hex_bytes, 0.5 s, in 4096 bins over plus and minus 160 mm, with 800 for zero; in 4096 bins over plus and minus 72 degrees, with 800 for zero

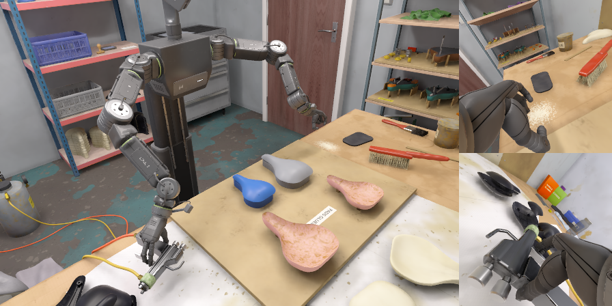R -266 743 664, -5 99 -11, -46 -12 -88, 71, tips 13 -3 105, 20 83 106, 6 79 106, -9 36 47, -18 35 43. L 408 694 1358, 27 92 -28, -75 2 -66, 31, tips 12 -9 91, 13 -69 92, 5 -36 62, -8 -34 56, -18 -33 50. Base. Camera 831, -3 51 86, 100 6 0

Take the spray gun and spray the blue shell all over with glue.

9454B962D90D8928174E98008008008008008008008008008008008008008008008008008008008008009C4800800800800800800800800800800800800800800800800800800
